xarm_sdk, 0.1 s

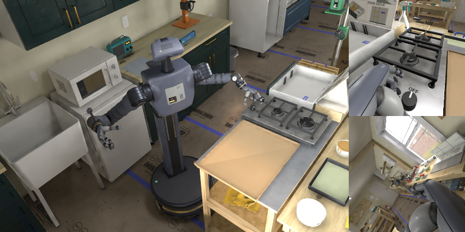R 328 -439 1260, 67 74 7, 74 -67 -1, 96, tips 15 -12 123, 21 106 124, 4 106 125, -13 107 122, -28 104 102. L 211 533 949, 57 -31 -76, -48 -88 0, 59, tips 12 1 123, 13 -103 122, 6 -44 74, -10 -40 66, -21 -39 60. Base. Camera 1506 -577 2269, -72 29 -63, 45 89 -11
right.set_servo_cartesian([328.1, -438.9, 1260.1, -5.3, -86.0, -126.6])
right.set_gripper_position(850)
right.move_thumb(14.9, -12.0, 123.1)
right.move_index(21.1, 105.6, 124.2)
right.move_middle(3.9, 106.3, 125.3)
right.move_ring(-12.5, 106.7, 121.6)
right.move_little(-28.1, 104.3, 102.2)
left.set_servo_cartesian([210.9, 532.9, 948.8, -179.9, -40.3, -28.8])
left.set_gripper_position(526)
left.move_thumb(12.4, 0.8, 123.1)
left.move_index(13.2, -103.5, 121.6)
left.move_middle(6.4, -43.7, 74.2)
left.move_ring(-9.8, -40.0, 66.2)
left.move_little(-21.5, -38.6, 59.8)
base.move(0.0, 0.0, 0.0)

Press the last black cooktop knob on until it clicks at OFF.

right.set_servo_cartesian([327.3, -440.5, 1259.5, -5.7, -85.9, -126.2])
left.set_servo_cartesian([200.4, 533.9, 974.0, -179.9, -41.3, -28.8])
left.set_gripper_position(420)
left.move_thumb(15.1, -4.4, 124.2)
left.move_index(15.2, -89.5, 124.6)
left.move_middle(6.3, -43.7, 74.2)
left.move_ring(-9.9, -40.1, 66.1)
left.move_little(-21.3, -39.4, 59.5)
base.move(-0.1, 0.0, 0.0)
